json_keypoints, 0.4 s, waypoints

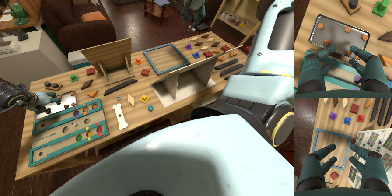R 544 -531 292, 6 -34 -94, -98 -17 0, 32, tips 19 -24 131, 19 24 131, -19 24 131, -19 -24 131. L 544 311 91, 41 11 -91, 27 -96 0, 32, tips 19 24 131, 19 -24 131, -19 -24 131, -19 25 131. Base. Camera 112 -31 557, 42 -23 -88, -47 -88 0
{"right": {"points": [536.1, -490.1, 404.6, 569.4, -526.1, 292.0, 517.8, -535.2, 291.8], "thumb": [18.6, -24.5, 131.1], "index": [18.6, 24.1, 131.0], "middle": [-18.6, 24.1, 131.0], "ring": [-18.6, -24.1, 131.0]}, "left": {"points": [495.7, 297.7, 199.8, 551.4, 286.3, 91.0, 537.3, 336.0, 90.8], "thumb": [18.6, 24.0, 131.3], "index": [18.6, -23.8, 131.0], "middle": [-18.6, -24.3, 131.0], "ring": [-18.6, 24.6, 130.8]}, "base": [0.0, 0.0, 0.000]}

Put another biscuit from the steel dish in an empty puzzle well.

{"right": {"points": [536.1, -490.3, 404.5, 569.6, -526.2, 291.9, 517.6, -535.3, 291.7], "thumb": [18.6, -25.0, 130.9], "index": [18.6, 24.4, 131.1], "middle": [-18.6, 24.4, 131.1], "ring": [-18.6, -24.4, 131.1]}, "left": {"points": [532.2, 374.1, 161.2, 588.3, 363.3, 52.5, 574.3, 413.1, 52.7], "thumb": [18.6, 24.3, 131.4], "index": [18.6, -23.8, 131.2], "middle": [-18.6, -24.4, 130.9], "ring": [-18.6, 25.0, 130.5]}, "base": [0.0, -0.1, 0.000]}
